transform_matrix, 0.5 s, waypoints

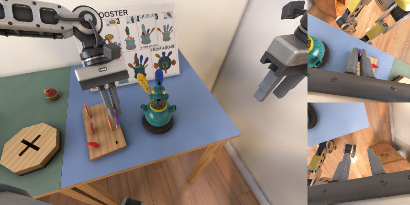R 390 -175 231, 0 0 -100, 42 -91 0, 37. L 315 166 156, -50 -37 -78, -68 73 9, 6. Base. Head 13 50. Camera 115 18 467, 62 15 -77, 23 -97 0
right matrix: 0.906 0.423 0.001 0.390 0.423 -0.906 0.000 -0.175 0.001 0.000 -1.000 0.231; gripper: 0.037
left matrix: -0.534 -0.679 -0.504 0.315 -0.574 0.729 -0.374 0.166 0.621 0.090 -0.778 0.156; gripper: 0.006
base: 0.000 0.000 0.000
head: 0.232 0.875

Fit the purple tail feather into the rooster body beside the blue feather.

right matrix: 0.906 0.423 0.001 0.389 0.423 -0.906 0.000 -0.175 0.001 0.000 -1.000 0.231
left matrix: -0.166 -0.863 -0.478 0.401 -0.872 0.354 -0.338 0.103 0.461 0.361 -0.811 0.255; gripper: 0.000
